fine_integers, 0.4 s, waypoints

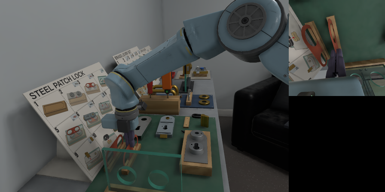R 701 7 64, 1 0 -100, -87 -49 -1, 1. Base. Camera 277 336 403, 68 -65 -34, -71 -70 -8
70082,727,6402,-27068,15899,-106,55,0,0,0

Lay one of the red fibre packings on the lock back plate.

69014,-326,9402,-26433,15518,-716,19,24,-31,3
